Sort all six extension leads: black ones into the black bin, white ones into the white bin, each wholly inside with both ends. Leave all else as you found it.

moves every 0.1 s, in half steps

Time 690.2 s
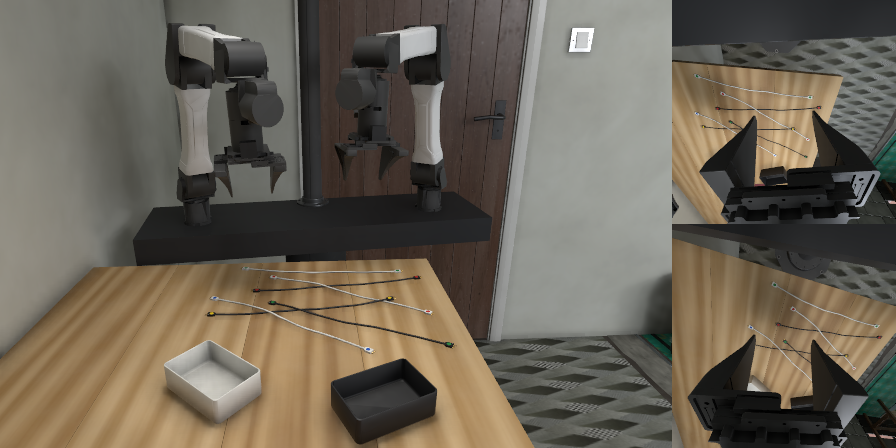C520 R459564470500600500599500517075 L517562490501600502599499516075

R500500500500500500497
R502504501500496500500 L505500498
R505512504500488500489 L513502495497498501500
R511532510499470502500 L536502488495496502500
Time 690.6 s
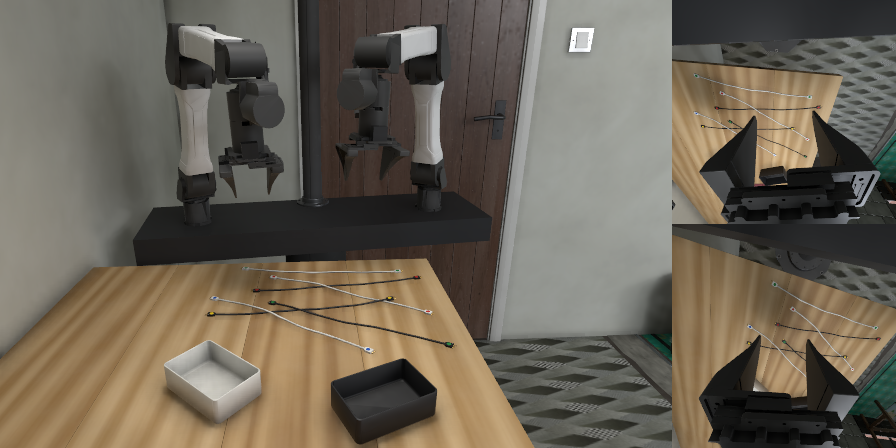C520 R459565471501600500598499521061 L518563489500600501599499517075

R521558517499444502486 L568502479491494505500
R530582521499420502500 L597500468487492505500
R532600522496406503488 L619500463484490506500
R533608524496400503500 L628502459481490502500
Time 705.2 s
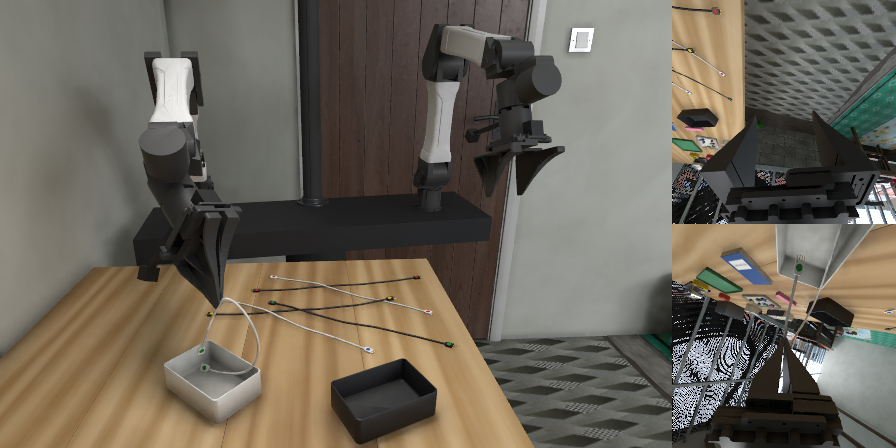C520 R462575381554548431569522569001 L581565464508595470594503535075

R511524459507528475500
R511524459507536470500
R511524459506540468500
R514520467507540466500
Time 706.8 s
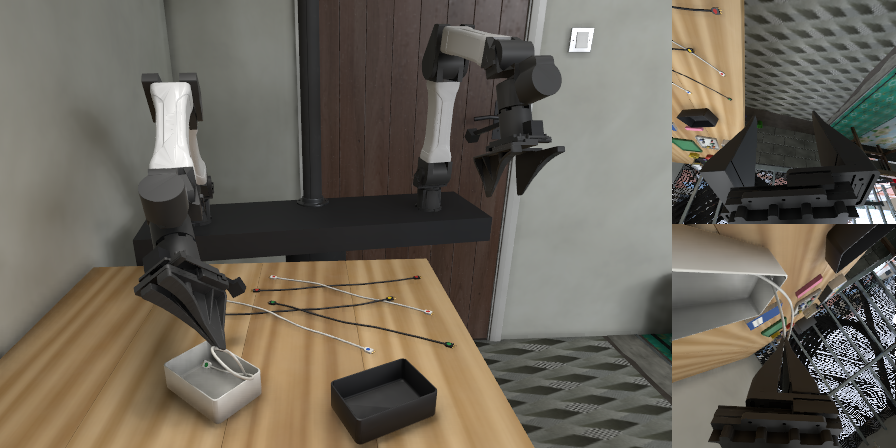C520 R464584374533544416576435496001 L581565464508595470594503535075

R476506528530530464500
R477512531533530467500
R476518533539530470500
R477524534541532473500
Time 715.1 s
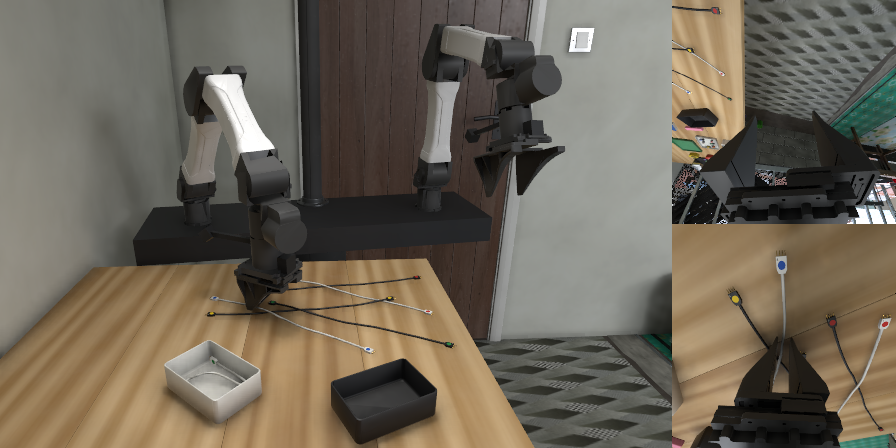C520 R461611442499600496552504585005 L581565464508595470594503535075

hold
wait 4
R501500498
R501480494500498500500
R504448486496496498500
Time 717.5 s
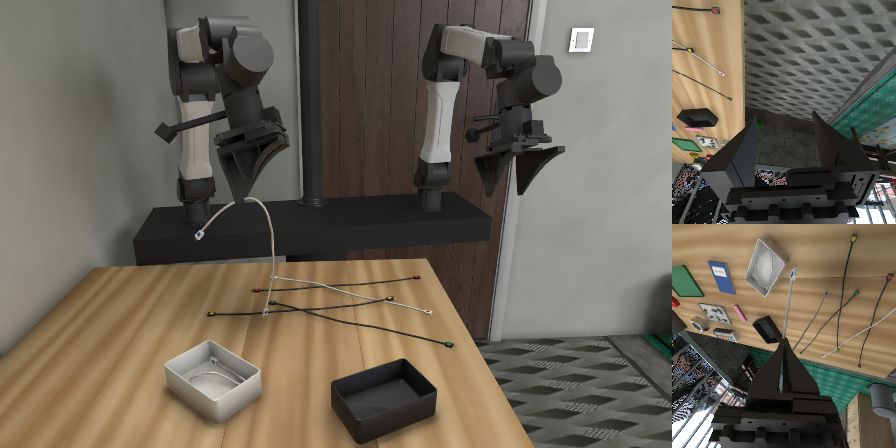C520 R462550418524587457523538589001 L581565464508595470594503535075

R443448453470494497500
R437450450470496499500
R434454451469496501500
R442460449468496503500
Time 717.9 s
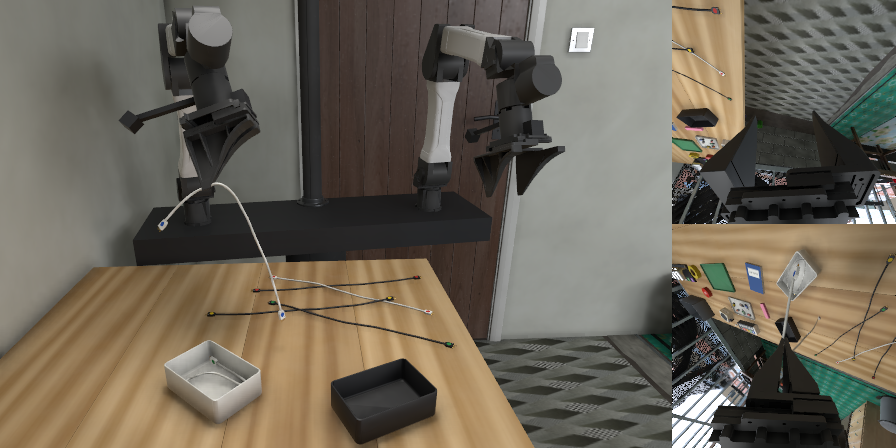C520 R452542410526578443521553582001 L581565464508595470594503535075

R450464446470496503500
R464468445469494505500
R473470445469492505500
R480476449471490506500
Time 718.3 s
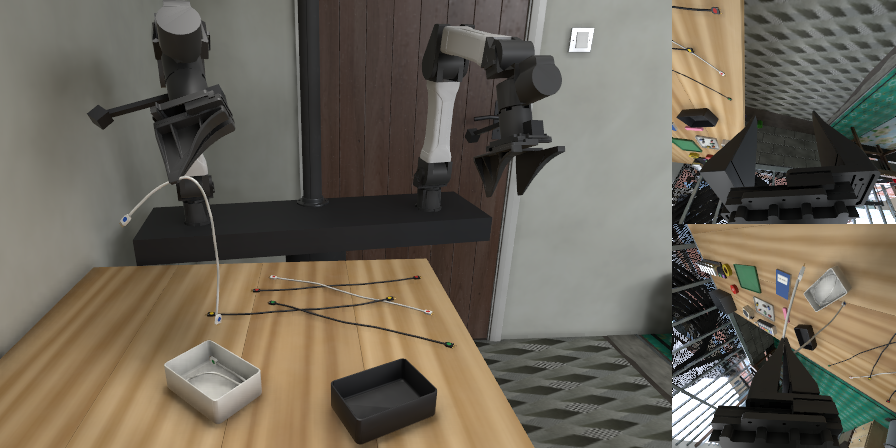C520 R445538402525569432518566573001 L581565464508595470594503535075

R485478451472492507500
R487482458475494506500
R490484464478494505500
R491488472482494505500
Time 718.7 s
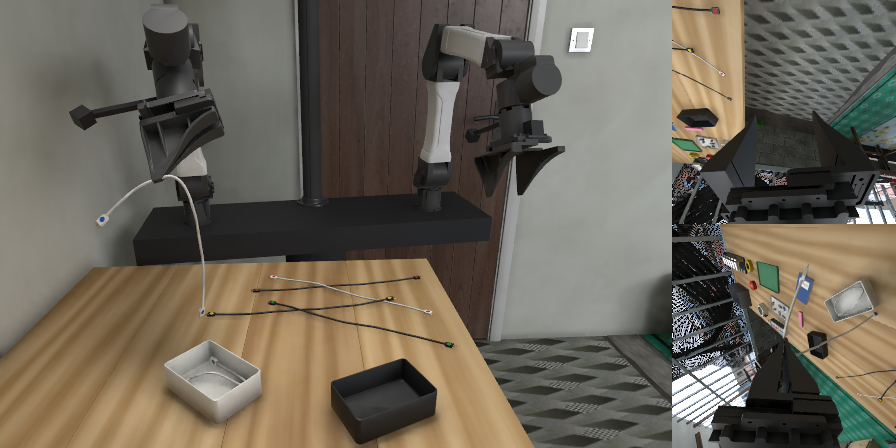C520 R442535393526558423511578562001 L581565464508595470594503535075

R491490478485496504500
R492494483
R494498488493498501500
hold
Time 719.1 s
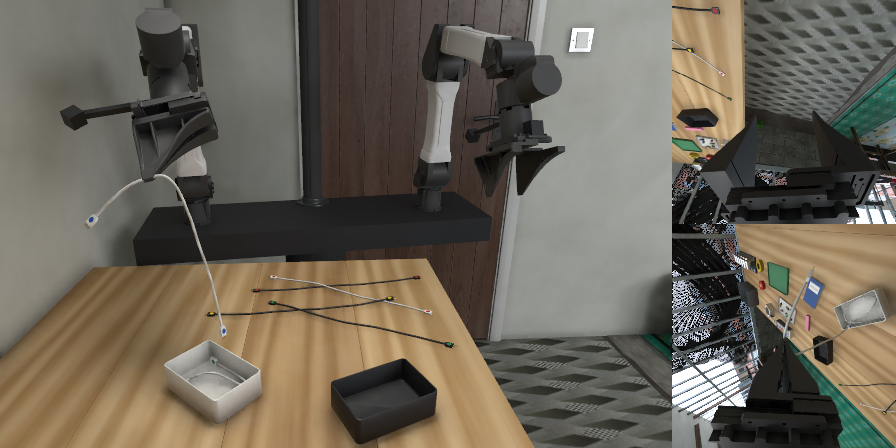C520 R441533389526553419509582557001 L581565464508595470594503535075

hold
hold
R498500499
hold
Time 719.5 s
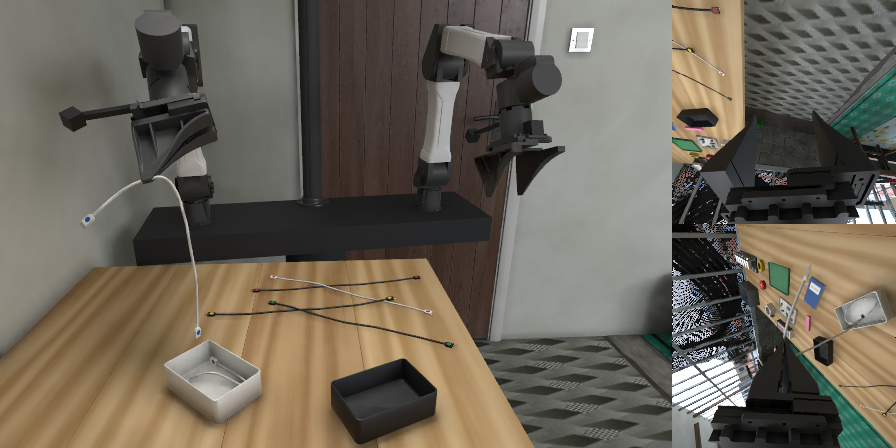C520 R441534389527553419508582556001 L581565464508595470594503535075

hold
hold
hold
hold
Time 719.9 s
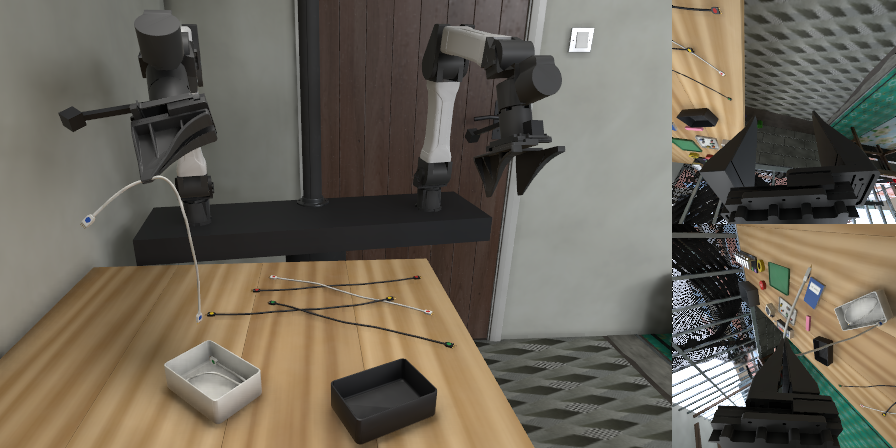C520 R441534389527553419508582557001 L581565464508595470594503535075

hold
hold
hold
hold
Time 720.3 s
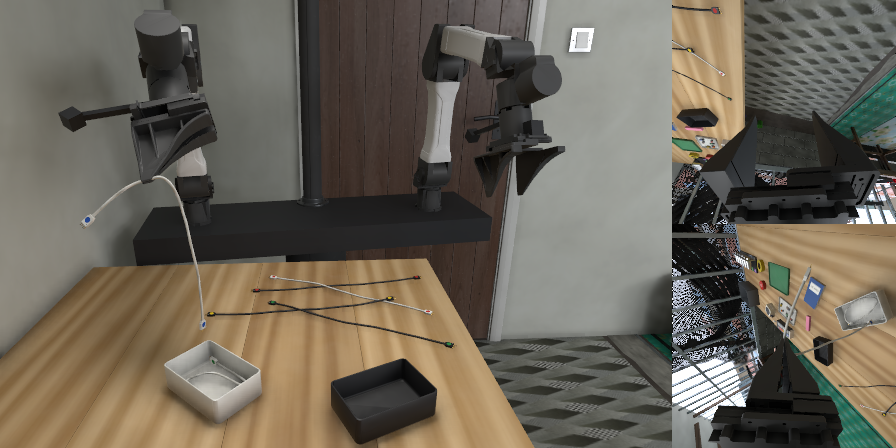C520 R441534389527553419508582557001 L581565464508595470594503535075

hold
hold
hold
hold
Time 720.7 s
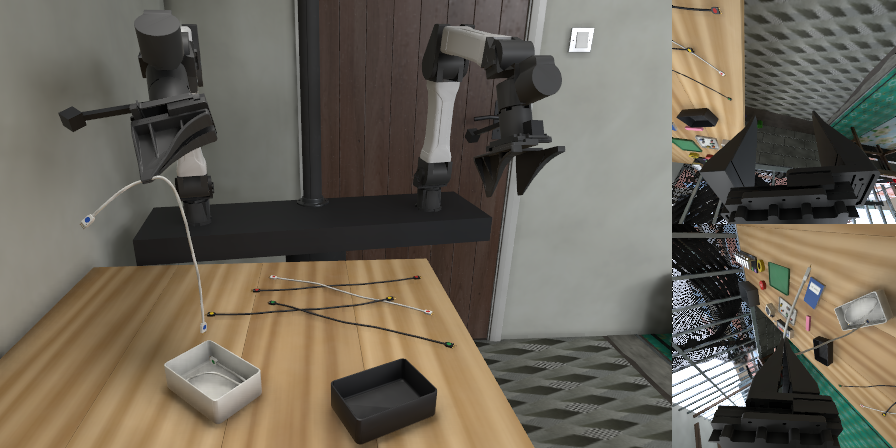C520 R441534389527553419508582557001 L581565464508595470594503535075

hold
hold
hold
hold
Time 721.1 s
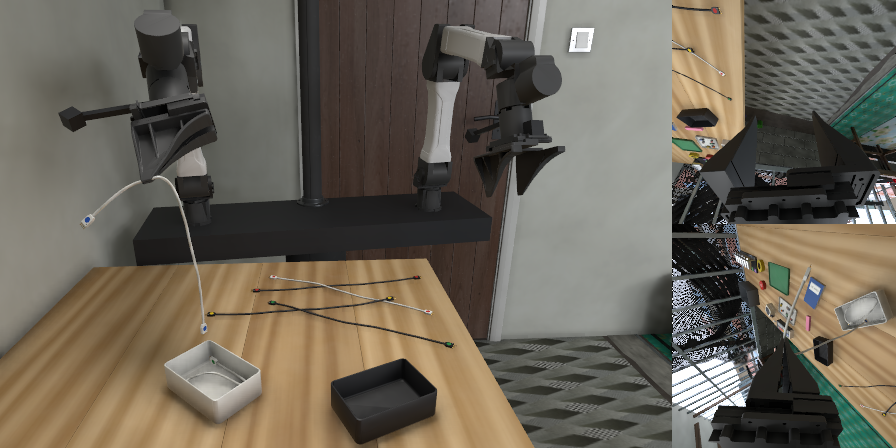C520 R441534389527553419508582557001 L581565464508595470594503535075

hold
R495500482494502499500
R490502471490502498500
R491512487499498502500
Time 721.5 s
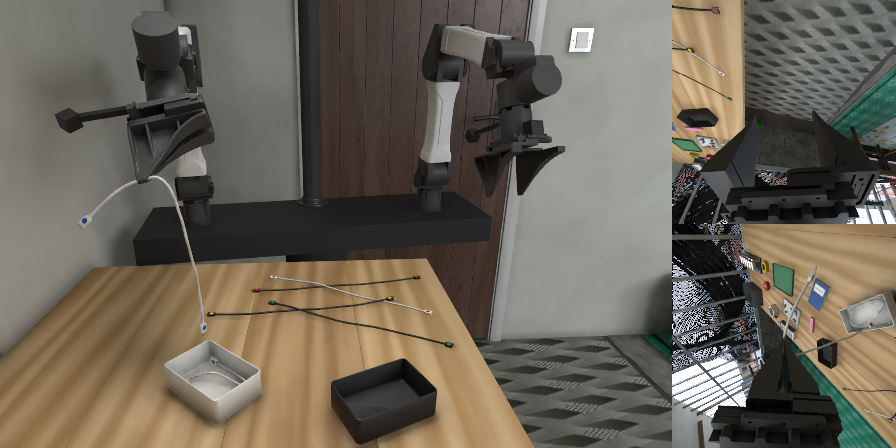C520 R440534387526550418509584554001 L581565464508595470594503535075

R491526518513490506500
R494542550526484510500
R494552568535480510500
R502552570537482502500
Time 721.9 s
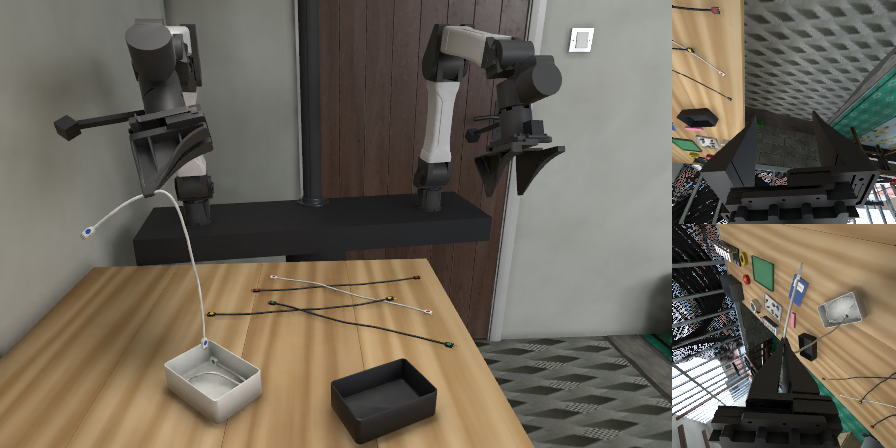C520 R439541394531563429500575566001 L581565464508595470594503535075

R514552560533488491500
R530552539528498478500
R540550519523510466500
R547550503521522461500
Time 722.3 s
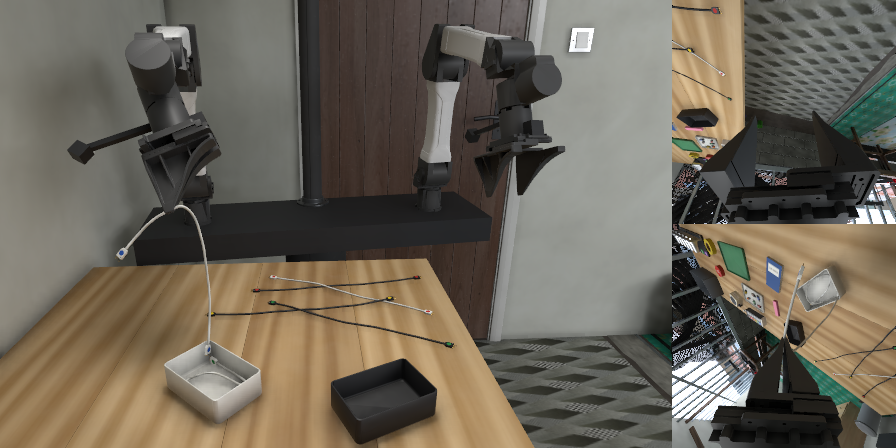C520 R444549400540569439510563577001 L581565464508595470594503535075

R556552493519528460500
R561554489518532462500
R557552487516534466500
R550546484515536469500
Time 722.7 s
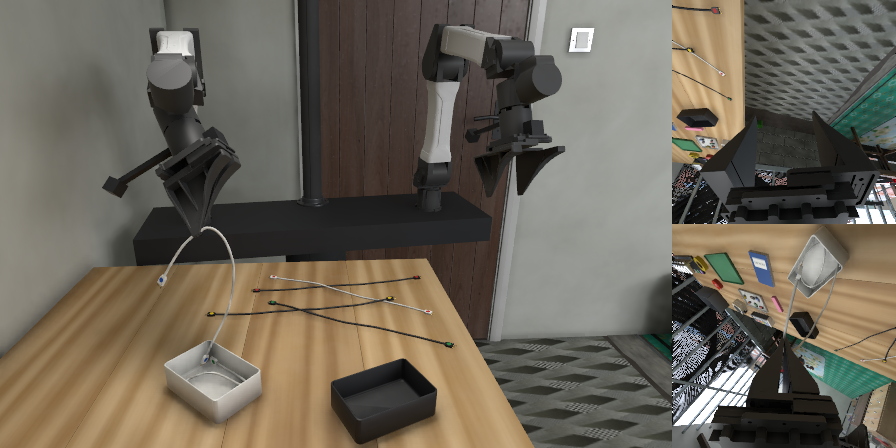C520 R454557398543565437538550578001 L581565464508595470594503535075

R543540483515534474500
R537536482514528476500
R531530481511522476500
R525524476508516479500
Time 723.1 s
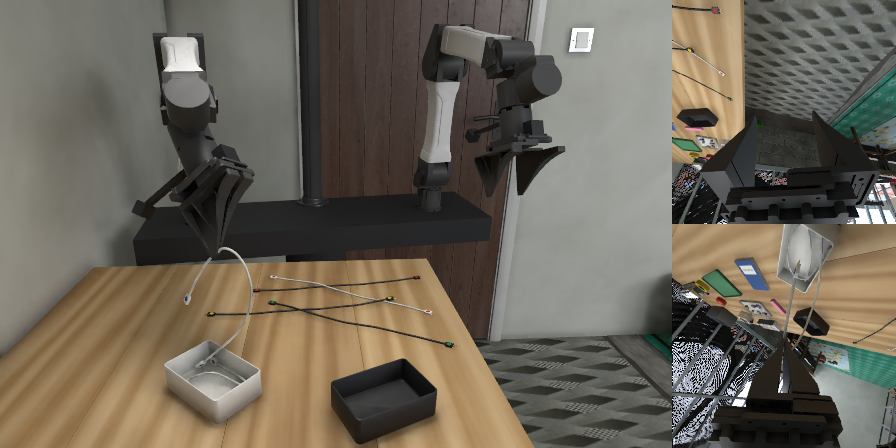C520 R459563396542564436557537574001 L581565464508595470594503535075

R521520474503510479500
R522520473499504479500
R519520469494500480500
R509524467492498481500
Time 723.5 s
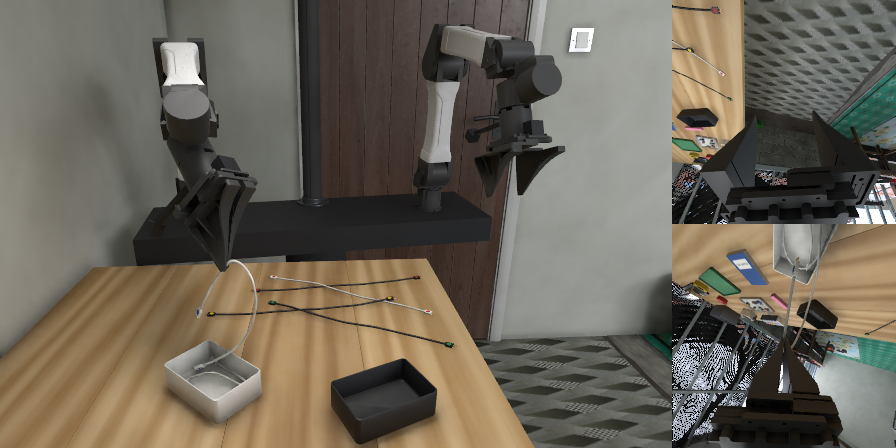C520 R463566391547558434562531572001 L581565464508595470594503535075

R500528467491496482500
R497534465494498484500
R497536465498500486500
R499536469502504487500
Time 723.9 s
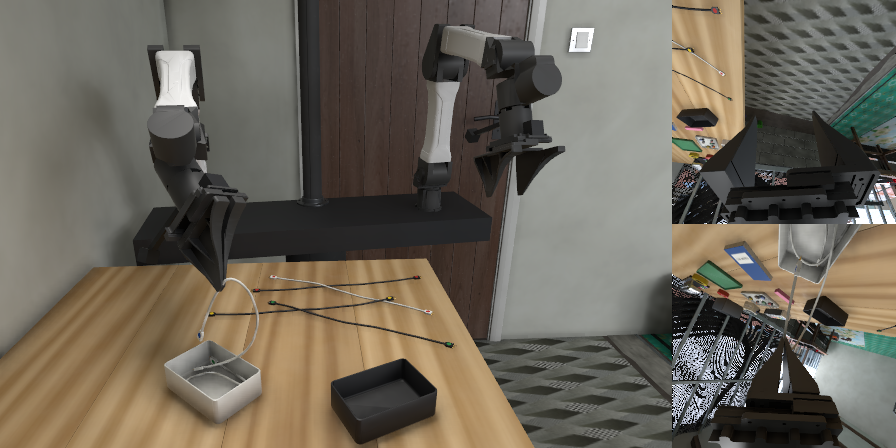C520 R462570385553551432564528571001 L581565464508595470594503535075

R501534470504508486500
R503528466506514483500
R505524462506520478500
R510524460506528474500
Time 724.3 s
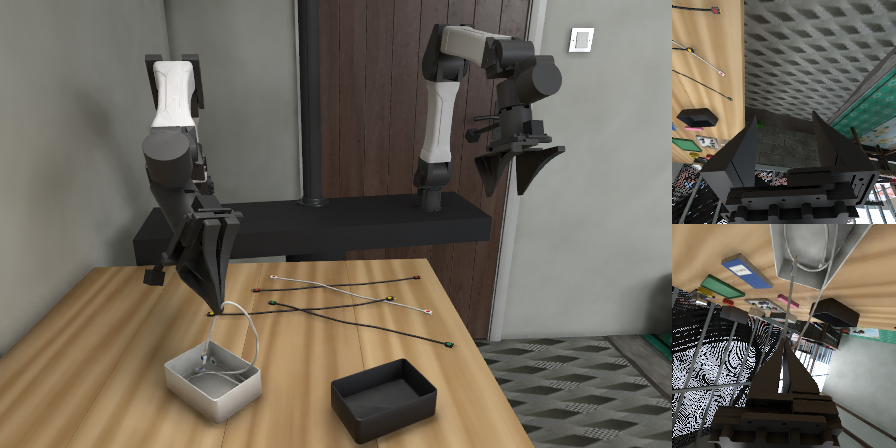C520 R463576380552549430571520567001 L581565464508595470594503535075

R515524459507536470500
R513524458507542466500
R515522463508542464500
R515516472508542464500
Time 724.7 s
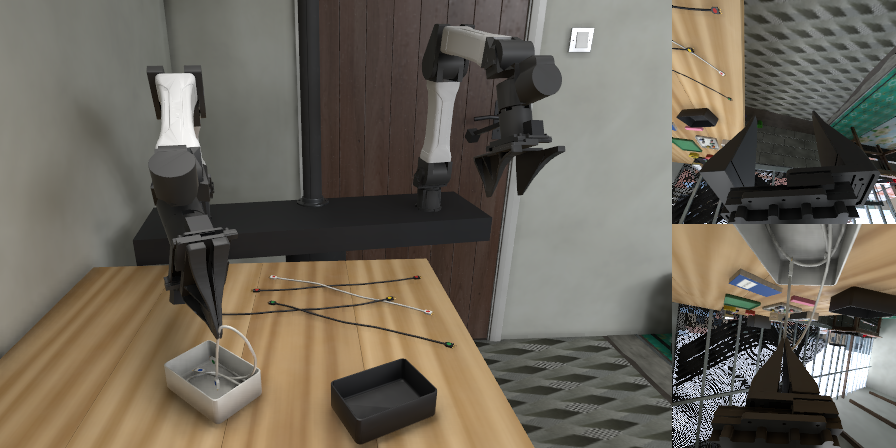C520 R465580373543542420588499547001 L581565464508595470594503535075

R514510480508540464500
R510506487509538462500
R506504492513536458500
R501508498520532454500
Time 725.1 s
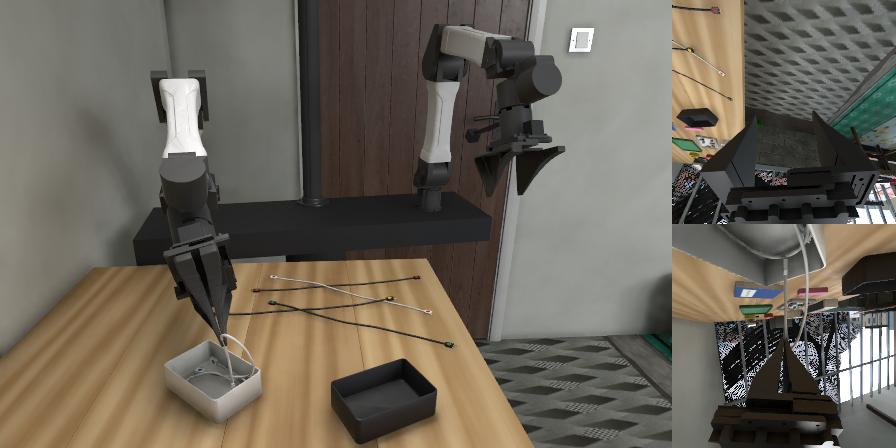C520 R466581371534539414594479527001 L581565464508595470594503535075

R504512506524528449500
R498514510527526447500
R487518514529524447500
R477518516531526448500
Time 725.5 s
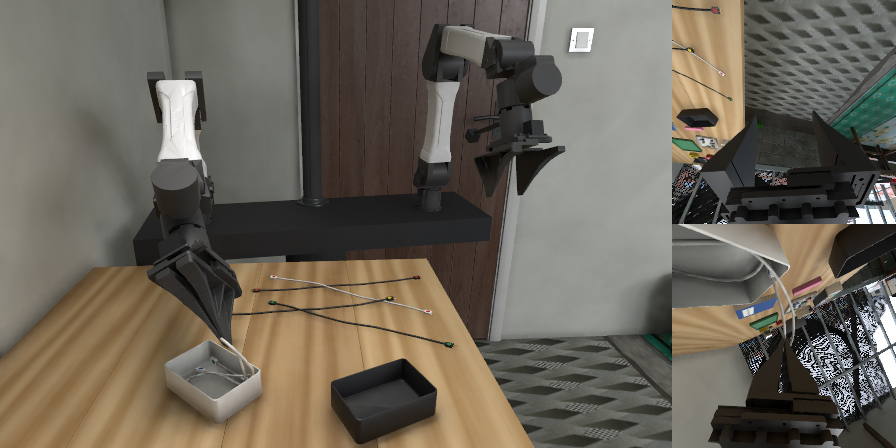C520 R466582373533542416583445505001 L581565464508595470594503535075

R471520519531528453500
R468516525531530457500
R471512528531532462500
R475512530532532464500
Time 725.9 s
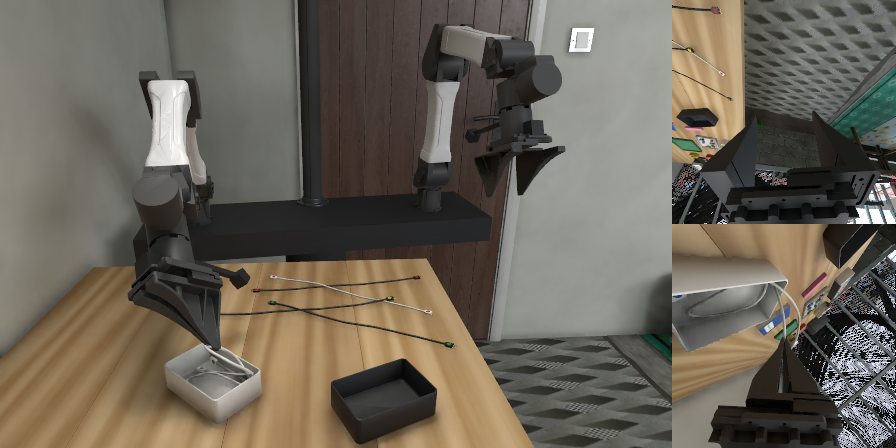C520 R461586376530549418568429482001 L581565464508595470594503535075

R476518533536532466500
R477524535540534470500
R480526537543536474500
R486528540546536477500
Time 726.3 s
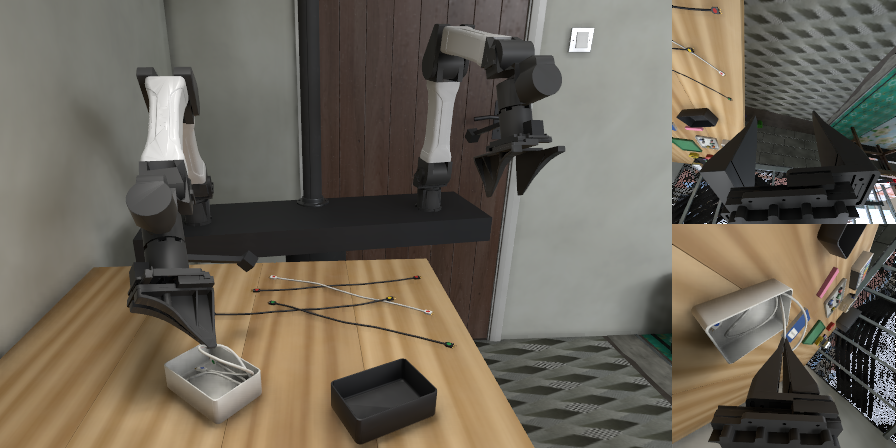C520 R458590383524564427546426450001 L581565464508595470594503535075

R485528537547538480500
R487522532544540481500
R489514524541542484500
R491516520536544488500
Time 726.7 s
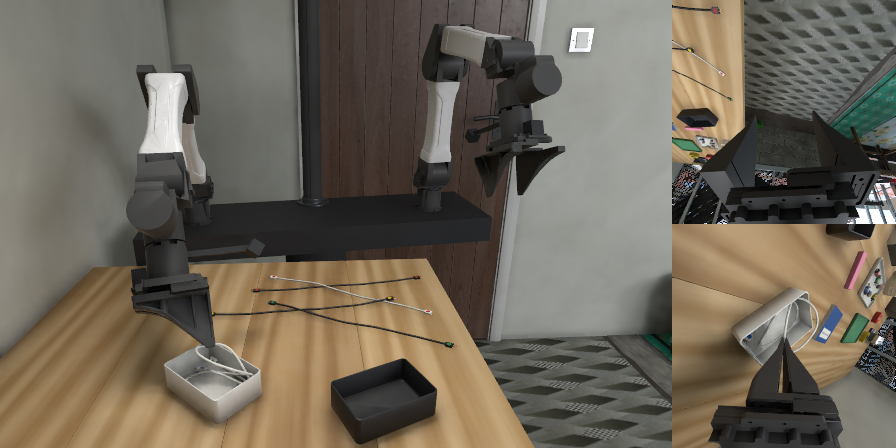C520 R456595388516580442523440424001 L581565464508595470594503535075

R491522518535546492500
R492528516529548496500
R491532515524548500500
R492528512519542502500
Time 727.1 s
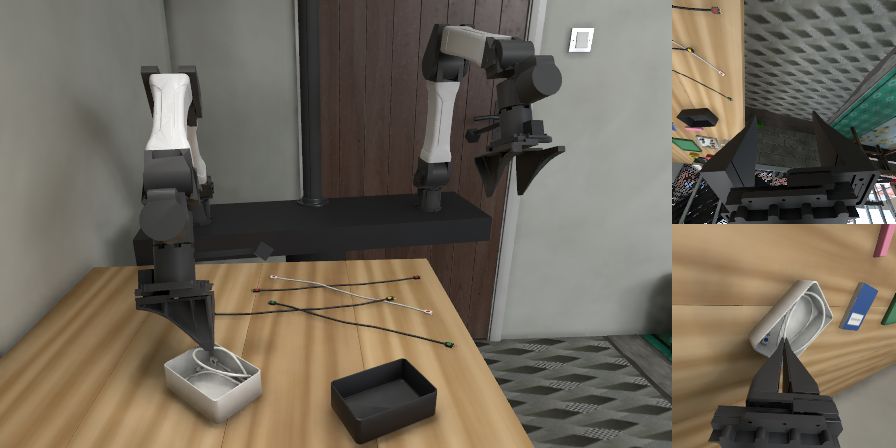C520 R454599391503588453498453412001 L581565464508595470594503535075

R494522508513534502500
R496512503506520501500
R500506500502510501500
hold
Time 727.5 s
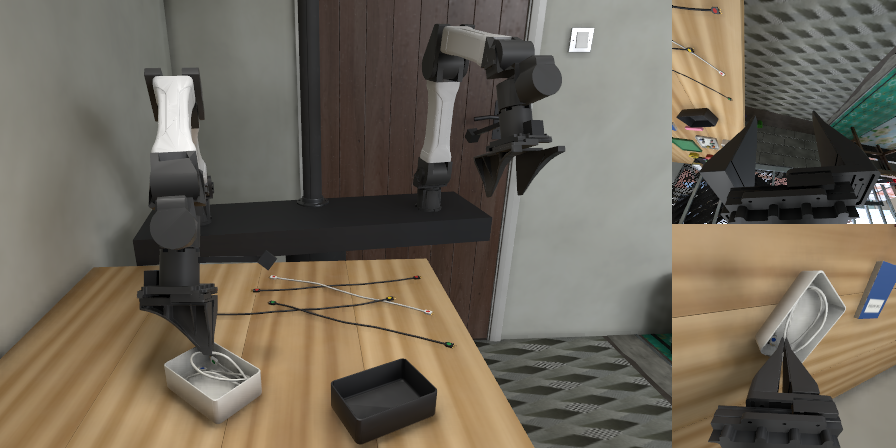C520 R453601392497590456488456411001 L581565464508595470594503535075

hold
hold
R503502499502500501512
hold
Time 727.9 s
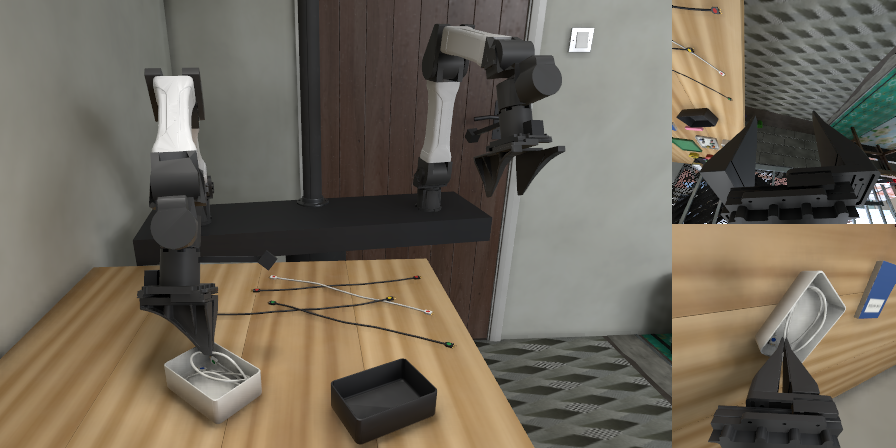C520 R453601392497590456488456411011 L581565464508595470594503535075

R504502500
hold
hold
hold
R502496501500498500500
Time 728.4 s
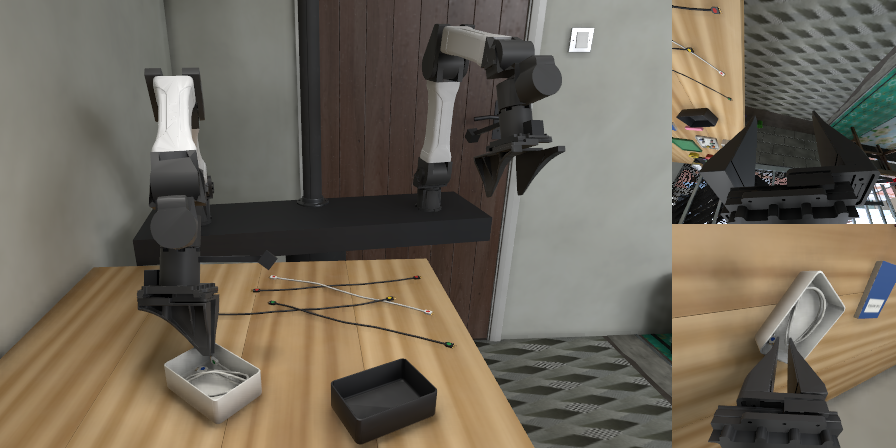C520 R453600392497590456488456411013 L581565464508595470594503535075

R499484502501494498500
R500466504499488497500
R499446506497484496500
R496426509495486496500
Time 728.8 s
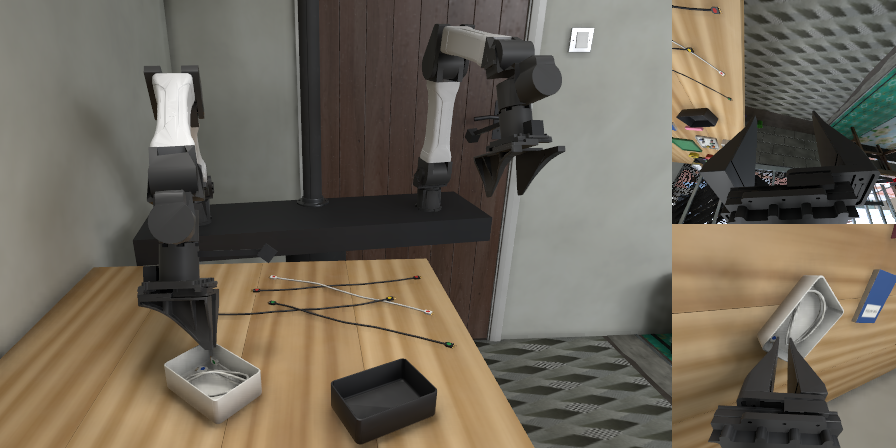C520 R453597393500590457492457410013 L581565464508595470594503535075

R492414512495490496500
R495410520496492498500
R499416526499488502500
R507436532502474510500
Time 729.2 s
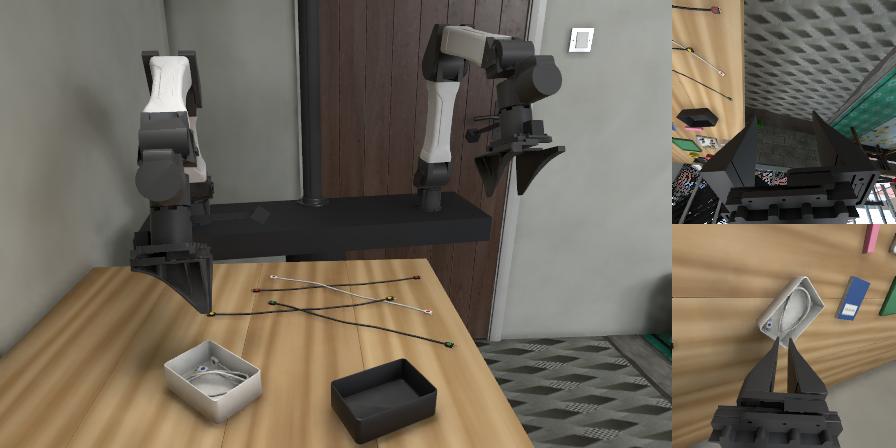C520 R453584396504590456498456410013 L581565464508595470594503535075

R516458536505458518500
R530484540507438523500
R540498546509424528500
R548512545508414530500
